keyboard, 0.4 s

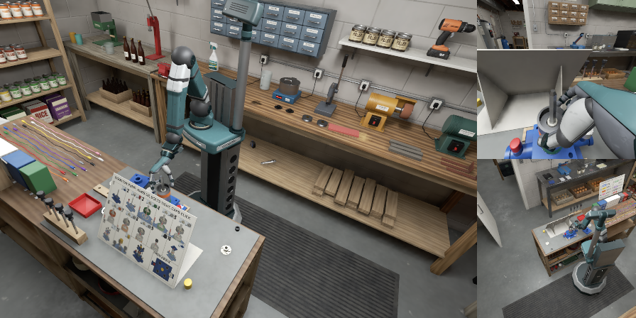R -268 839 834, 32 78 -54, -86 0 -51, 44, tips 15 6 124, 15 88 125, 7 43 73. Base. Camera 1008, 6 61 79, 100 -9 0

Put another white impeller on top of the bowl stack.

> r21 middle -1 0 1
